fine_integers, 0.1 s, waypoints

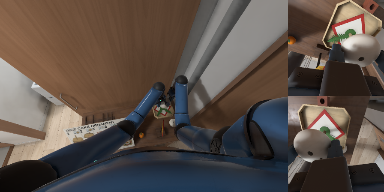R 493 -297 195, -4 12 -99, 29 -95 -12, 0. L 459 -185 195, -6 -8 -100, 30 -95 6, 0. Base. Camera 98 -13 956, 52 -8 -85, -16 -99 0
49348,-29732,19521,-29852,-4478,276,0,45878,-18490,19465,30336,4622,-1042,0,0,0,0

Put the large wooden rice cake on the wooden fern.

49190,-29480,19322,-29808,-4482,292,18,45932,-18925,19477,30168,4592,-1031,0,-35,35,7
